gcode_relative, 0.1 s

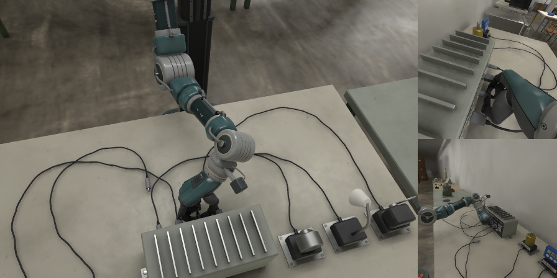R 666 -254 41, 43 -1 -90, -15 -99 -6, 1, tips 16 35 106, 19 57 108, 7 45 62, -10 43 56, -22 42 51. Base. Camera 896 -363 807, -49 24 -84, 35 93 6

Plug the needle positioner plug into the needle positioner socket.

G91 G1 X-1.4 Y0.4 Z0.1 A0.0 B0.0 C0.0 S0.0
M100 (thumb) 0.0 -1.7 1.1
M100 (index) 0.0 1.9 1.0
